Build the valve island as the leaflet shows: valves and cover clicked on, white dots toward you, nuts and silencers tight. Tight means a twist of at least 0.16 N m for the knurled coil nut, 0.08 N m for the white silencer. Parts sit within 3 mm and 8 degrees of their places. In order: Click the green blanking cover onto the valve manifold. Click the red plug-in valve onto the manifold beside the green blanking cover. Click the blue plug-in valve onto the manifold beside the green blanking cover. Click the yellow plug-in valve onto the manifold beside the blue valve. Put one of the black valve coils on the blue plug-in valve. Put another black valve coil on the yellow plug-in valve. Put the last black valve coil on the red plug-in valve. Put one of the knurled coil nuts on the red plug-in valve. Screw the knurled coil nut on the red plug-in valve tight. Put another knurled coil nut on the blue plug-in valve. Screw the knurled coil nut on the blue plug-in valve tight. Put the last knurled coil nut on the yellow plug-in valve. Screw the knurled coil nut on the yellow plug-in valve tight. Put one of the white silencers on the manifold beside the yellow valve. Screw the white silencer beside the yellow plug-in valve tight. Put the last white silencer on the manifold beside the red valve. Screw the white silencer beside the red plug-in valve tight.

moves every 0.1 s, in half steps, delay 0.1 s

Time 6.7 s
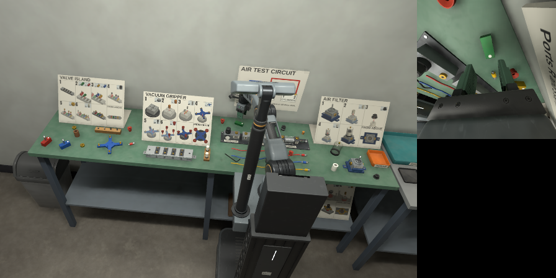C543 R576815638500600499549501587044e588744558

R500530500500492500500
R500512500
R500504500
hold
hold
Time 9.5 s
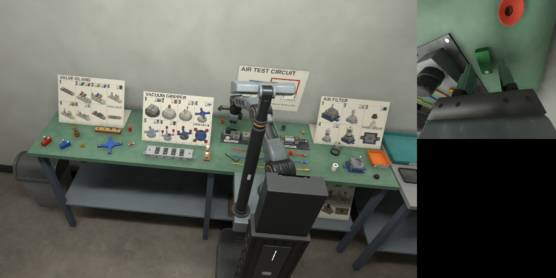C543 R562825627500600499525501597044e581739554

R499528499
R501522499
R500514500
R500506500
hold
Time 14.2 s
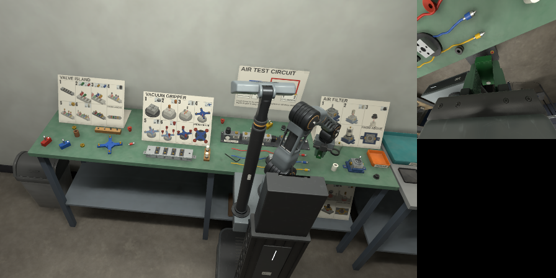C543 R668790527500600501592500462025e608692490

R524500384499530499500
R523500383499532499500
R522500387497532500500
R518500407499526501500
R514500431499518501500
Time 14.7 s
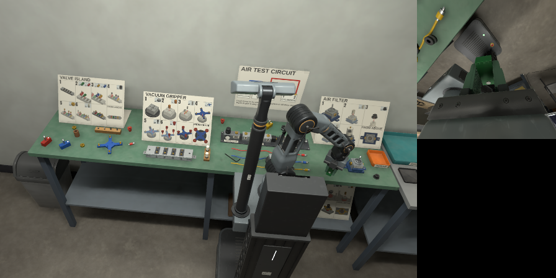C543 R674790498500600501578501437025e606692486

R508500462
R504500487499502499500
R503500500499500499500
hold
hold
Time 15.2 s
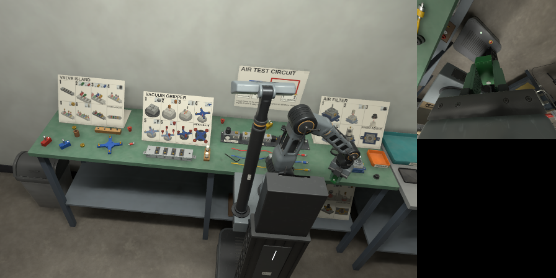C543 R675790491500600500574500433025e606692485

B499500500
B491500500
B477500500
R499498496 B462500499
B451500498
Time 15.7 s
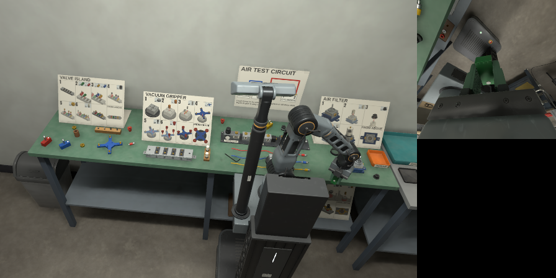C543 R675790488500600500574500433025e606692481

B445500498
B446500498
B454500498
B467500499
B484500499
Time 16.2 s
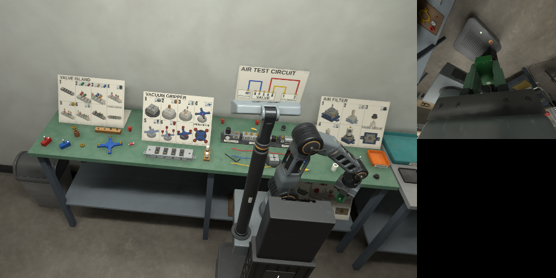C543 R672790459500600500574500433025e603692452

B496500502
B500500509
B500500517
B500500524
B501500529
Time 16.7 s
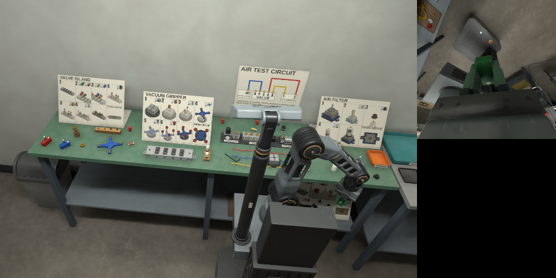C543 R672790459500600500576500435025e603692451

R500500503 B501500535
B500500541
B500500546
B500500551
B500500557
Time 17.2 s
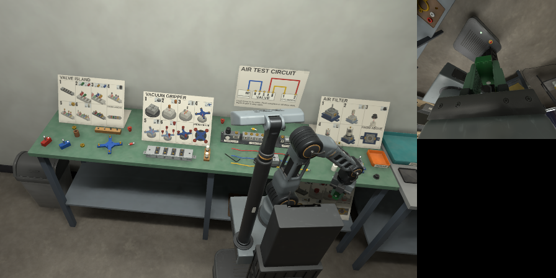C543 R668790470500600500584500446025e600692452

B500500562
B500500566
B500500570
B500500575
B500500578
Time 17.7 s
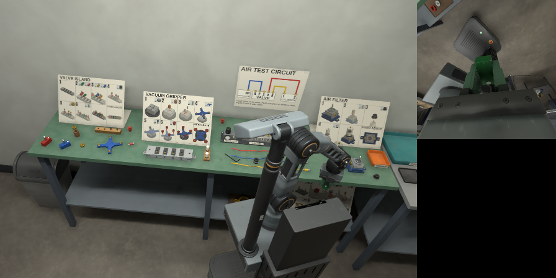C543 R658790485500600500595500467025e596692453

B500500581
B501500584
B501500586
R499500501 B500500588
B500500588
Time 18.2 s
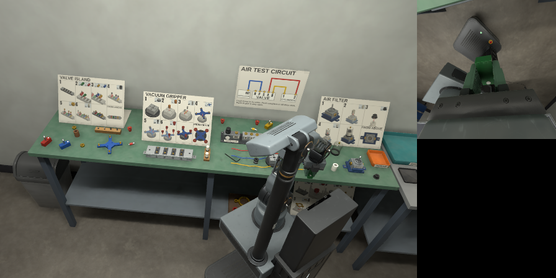C543 R640790502500600500600500497025e591692452

B500500589
B500500589
B500500589
B500500588
B500500587
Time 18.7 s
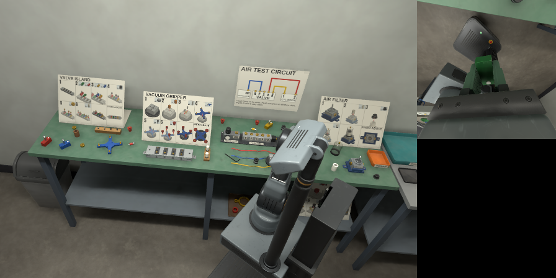C543 R617790512500600500596500529025e586692449

B500500585
B500500582
B500500579
B501500576
B501500572
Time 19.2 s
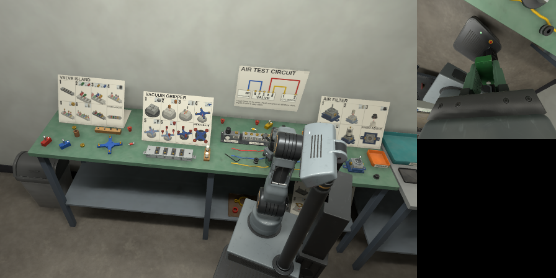C543 R594790515500600500583500556025e583692446

B500500568
B500500563
B500500558
B500500552
B500500547
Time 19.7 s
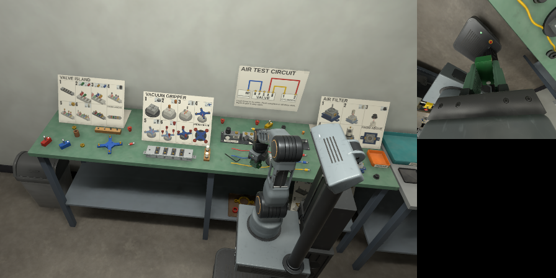C543 R575790512500600500568500573025e581692443

B500500542
B500500536
R501500501 B500500529
B500500522
B500500516
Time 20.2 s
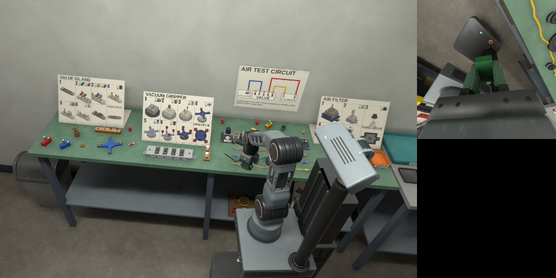C543 R566790509500600500557500582025e580692441

B500500510
R501498499 B501500504
B505500500
R500500500 B513500499
B522500499
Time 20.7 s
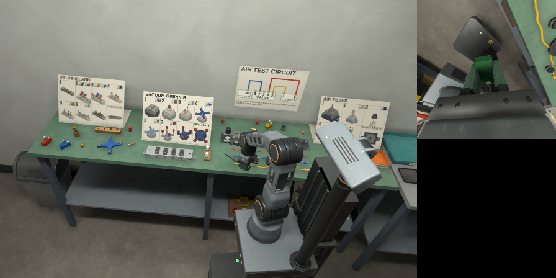C543 R563790508500600500555500583025e578692440

B530500500
B538500500
B546500500
B552500500
B558500500
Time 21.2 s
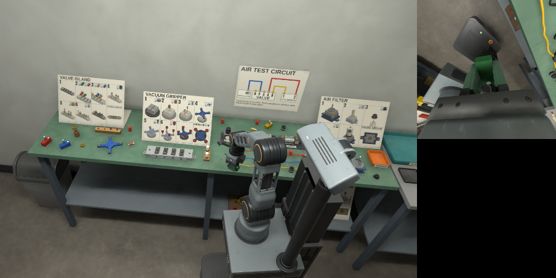C543 R544790507500600500556500583025e557692439

B563500500
B567500500
B570500500
B572500500
B573500500
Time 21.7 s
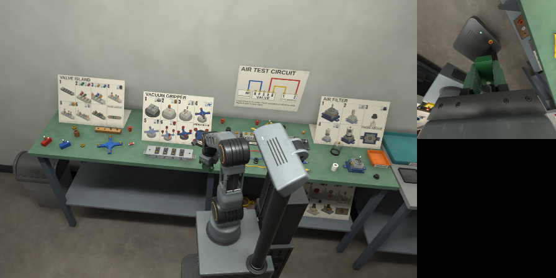C543 R513790505500600500556500583025e529692437

B574500500
B574500500
B571500500
B568500500
B564500500
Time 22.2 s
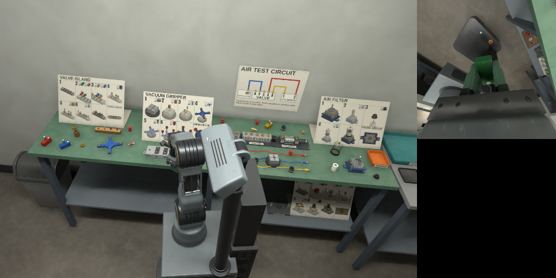C543 R472790502500600500556500583025e484692434

B560500500
B554500499
B548500499
B540500500
B533500500
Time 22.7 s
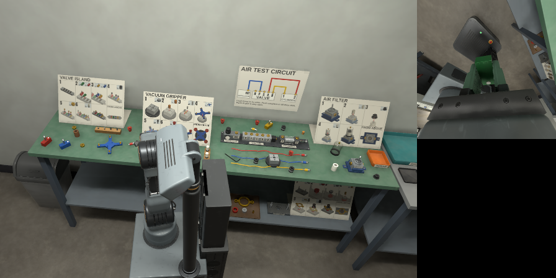C543 R443790500500600500556500583025e457692433

B524500500
B516500500
B508500500
B506500495
B512500486
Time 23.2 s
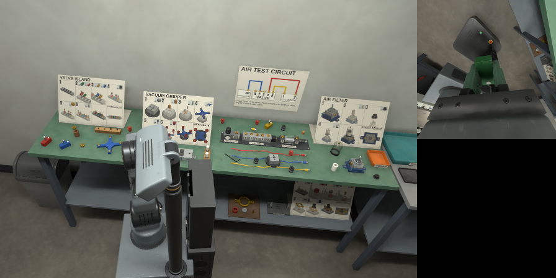C543 R433790500500600500556500583025e449692432

B523500474
B535499462
R499500501 B544498451
B553497442
B559497437
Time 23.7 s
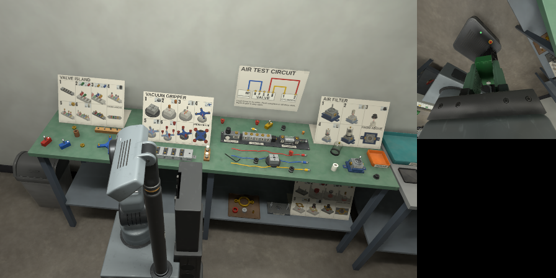C543 R427790503500600500566500575025e431692435

B565496432
B568496428
B570495426
B569495426
B567495429
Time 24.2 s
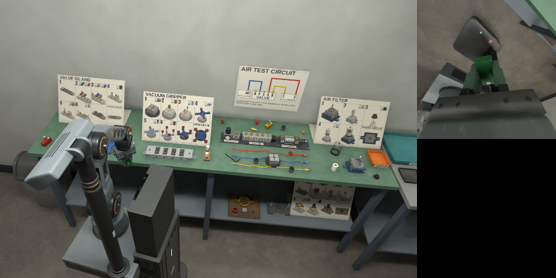C543 R413790513500600500583500556025e399692446

B563496435
B557497441
B549497449
B541498457
B531499468
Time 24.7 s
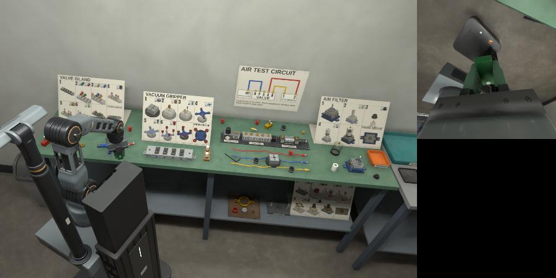C543 R403790524500600500593500536025e376692461

B520499480
B509499491
R501498499
hold
hold
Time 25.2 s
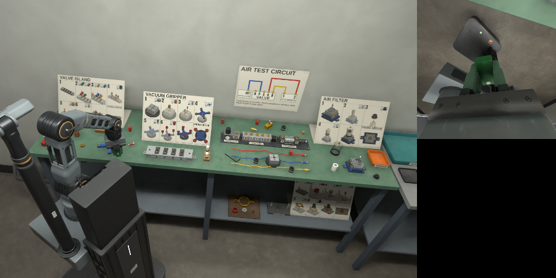C543 R401790527500600500595500532025e372692464

hold
R520500512500504500500 B500500500
R543500528500508500500
R569500548500512500500
R585500559500516500500
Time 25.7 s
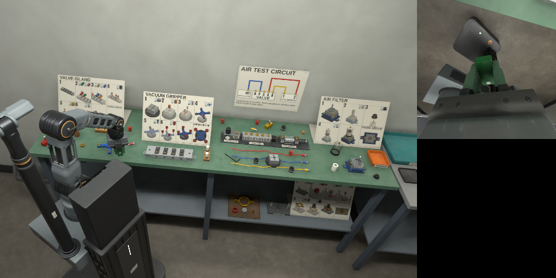C543 R406790531500600500596500528025e376693471

R594500562500518500500
R597500562501518499500
R597500562500518497500
R597498565500520497500
R597500565500520500500
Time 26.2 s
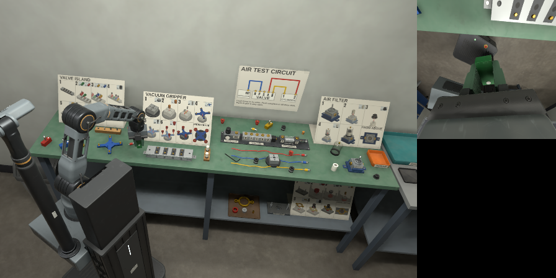C543 R431790547500600499599500513025e390700489

R595506564500518500500
R592522561501518499500
R585536556501518499500
R560550542501516499500
R535556525501512499500
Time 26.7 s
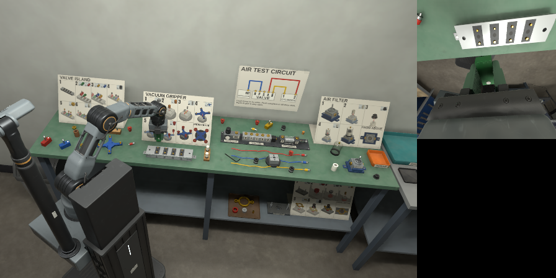C543 R454795563499600499600501496025e406716503

R515544510501508499500
R506526503
R500512500500502500500
hold
R499500501
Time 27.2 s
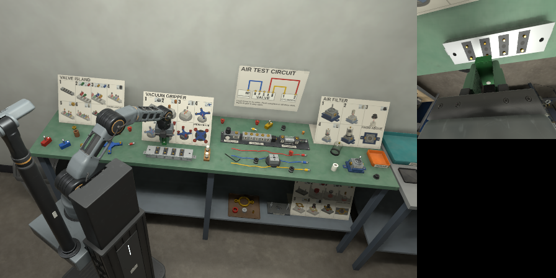C543 R458804565499600500600500491025e408720506

hold
hold
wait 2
R500524503
R500550503
R500564503
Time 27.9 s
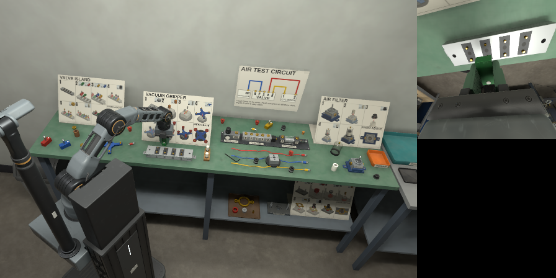C543 R457809565499600500600501491025e409722507

R501560501
R500550500
R500538500
R500522500
R499512499499502499500
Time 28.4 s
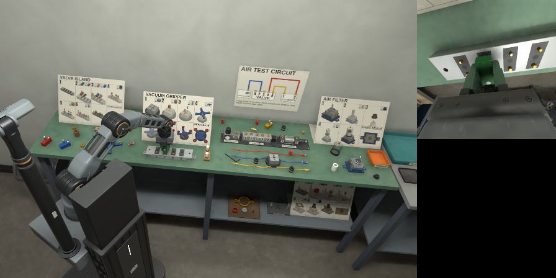C543 R458821566499600500600501491025e411727510

R500510500
R499510501500500500500
R500512500
R500514500
R500516500
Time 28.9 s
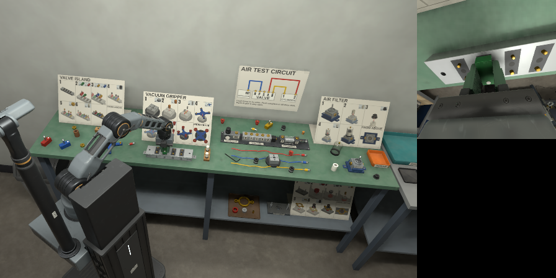C543 R457824566500600499600500490025e412729511

R500514500
R500516500
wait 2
R500506500
R500498500
R500496500
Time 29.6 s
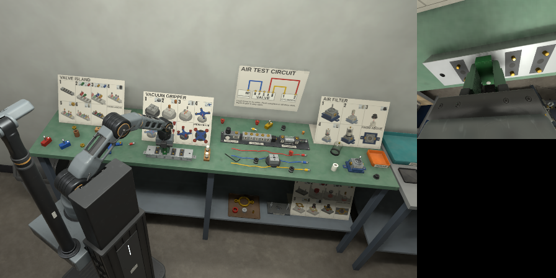C543 R457824565500600499600500490025e412729511

hold
hold
R500496500500500500515
R500496500500500500509
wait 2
R499488501500498500500
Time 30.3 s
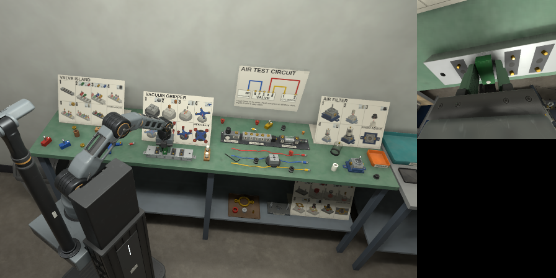C543 R458823566500600500600500490034e412728511

R497466500500494500500
R489436500500484500510
R475410502500468500500
R448410506500456500500
R419430509500450500500
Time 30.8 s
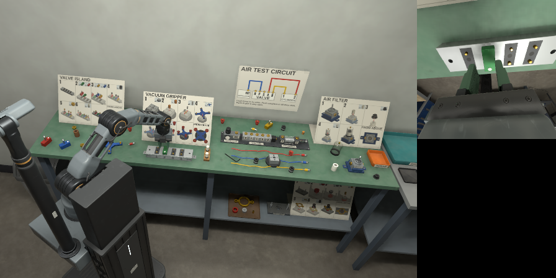C543 R454808566500600500600500507034e406719506

R397458511500450500500
R387480512499450501500
R384494512499452501500
R384500512500452500500
R381500512500452500500
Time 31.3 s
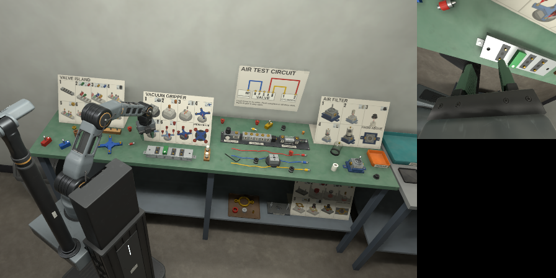C543 R426800569500600500587500549044e391709503

R381500512500450500500
R381500512499450501500
R384500512499452501500
R384500512501452501500
R381500512501452501500
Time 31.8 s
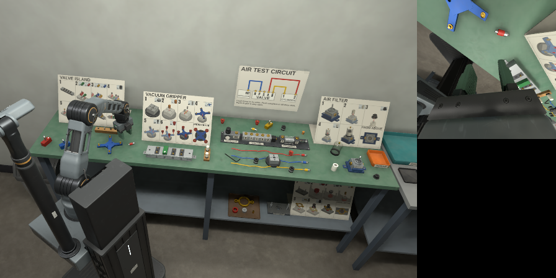C543 R396800572501600499557500582044e378705502

R381500512499452501500
R384500512499452501500
R384502512500450500500
R382500511501450501500
R381500512500452503500
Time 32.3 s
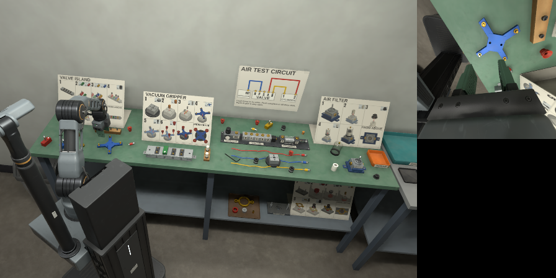C543 R365801575501600500515500599044e366706504

R382500514499452501500
R382500514500452500500
R384500512501452501500
R384500512501452501500
R384500512499452501500
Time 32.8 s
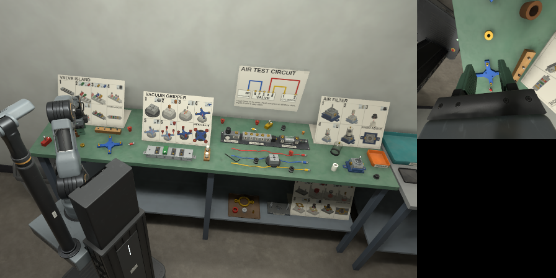C543 R337800578501600500476500597044e356709507

R381502512499452501500
R384500512501450501500
R384500512501450501500
R384502512500452500500
R384514512500452500500
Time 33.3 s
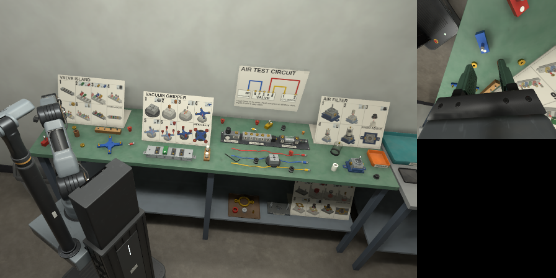C543 R303800582501600500433501574044e339722513

R389528512501452501500
R409544510500456503500
R442556506499464501500
R470552504500474500500
R489538503501484501500
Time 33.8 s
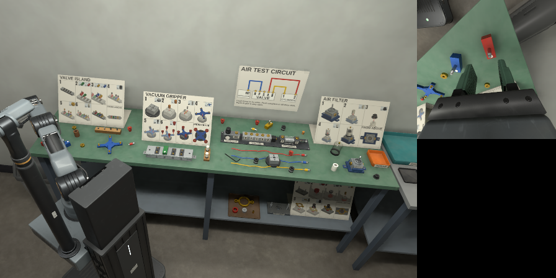C543 R281810584501600499410501543044e327740518

R496520501501492501500
hold
hold
R500500500500500500500
hold
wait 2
